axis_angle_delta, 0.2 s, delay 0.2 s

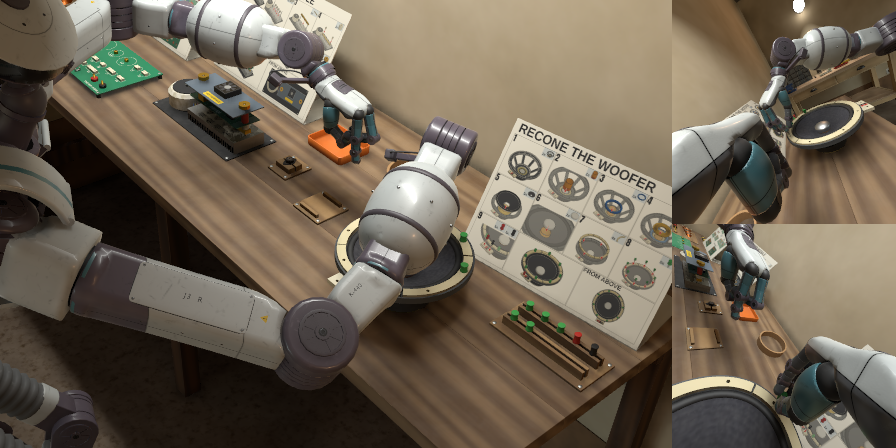R 861 7 154, 3 6 -100, 48 87 6, 2, tips 21 46 153, 34 67 154, 9 69 155. L 762 188 167, 11 -32 -94, -57 76 -32, 0, tips 29 -54 100, 26 -59 153, 8 -55 93. Base. Camera 215 -1285 1172, 26 75 -60, 95 -30 3

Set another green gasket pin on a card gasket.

right position: -0.1 0.1 -0.6; rotation: -0.92 -0.40 -0.02 0.7; gripper: 0.0; thumb: 0.1 0.8 -0.2; index: -0.1 -0.4 -0.1; middle: 0.0 -0.5 -0.2
left position: 0.0 0.0 0.0; thumb: 0.1 -0.1 0.0; index: 0.0 0.0 0.0; middle: 0.0 0.0 0.0
base: 0.0 0.0 0.0
